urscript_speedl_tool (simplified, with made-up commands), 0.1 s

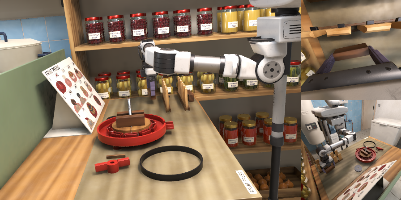R -25 363 1450, 0 100 1, 17 1 -99, 99. Base. Camera 432, -2 27 96, 100 8 0

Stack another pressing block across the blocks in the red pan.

speedl(in_tool([-0.062, 0.215, -0.079, -0.03, 0.00, 0.03]), a=5)
rq_move(49)
set_base([0.000, 0.000, 0.00])
